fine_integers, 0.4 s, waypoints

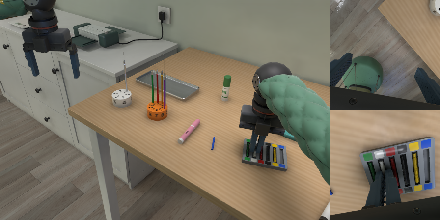R 633 -709 824, 0 0 -100, -19 -98 0, 5. L 705 -137 990, 0 0 -100, 0 -100 0, 110. Camera 40 -518 1338, 82 9 -56, 10 -99 0
63287,-70927,82364,-31235,3063,8,488,70511,-13662,99021,-31387,-18,34,11000

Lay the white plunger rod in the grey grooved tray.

63291,-70934,82347,-31232,3067,9,1788,70501,-13656,99029,-31398,-17,20,11000
